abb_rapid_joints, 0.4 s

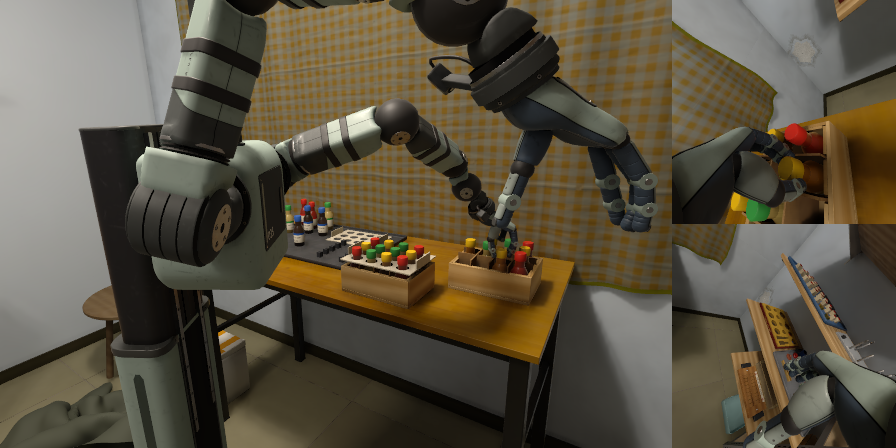R joints 166 -15 -45 111 -47 -25 0, 469 -308 379, 0 0 -100, 100 0 0, 81, tips 13 -10 103, 18 89 104, 3 90 105, -11 90 102. L joints 113 -12 -46 83 -35 5 30, 624 334 113, 0 -1 -100, -97 -24 0, 23, tips 13 -21 105, 21 -57 105, 5 -57 105, -8 -36 46. Torso joints 677. Base. Camera 310 -656 472, -11 96 -27, 99 10 -4
T_ROB_R: MoveAbsJ [166.2,-14.9,-45.3,110.6,-47.1,-24.8,0.0], vmax, fine, tool0;
T_ROB_R: g_MoveTo 80.6;
T_ROB_R: Set_thumb [12.5,-10.3,103.3];
T_ROB_R: Set_index [17.8,89.0,104.3];
T_ROB_R: Set_middle [3.3,89.6,105.3];
T_ROB_R: Set_ring [-10.5,89.9,102.2];
T_ROB_L: MoveAbsJ [113.0,-12.1,-46.2,82.6,-34.7,4.9,30.0], vmax, fine, tool0;
T_ROB_L: g_MoveTo 23.4;
T_ROB_L: Set_thumb [13.0,-21.2,104.6];
T_ROB_L: Set_index [20.5,-57.5,105.3];
T_ROB_L: Set_middle [5.5,-56.9,105.1];
T_ROB_L: Set_ring [-8.4,-35.9,46.3];
Set_torso [676.8];
Set_base [0.0,0.0,0.0];

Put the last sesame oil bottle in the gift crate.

T_ROB_R: MoveAbsJ [166.2,-14.8,-45.3,110.5,-47.1,-24.8,0.0], vmax, fine, tool0;
T_ROB_L: g_MoveTo 33.4;
T_ROB_L: Set_thumb [12.9,-14.8,104.6];
T_ROB_L: Set_index [19.5,-63.0,105.2];
T_ROB_L: Set_middle [5.5,-62.4,105.1];
T_ROB_L: Set_ring [-8.4,-34.9,49.3];
Set_base [-0.1,0.0,0.0];
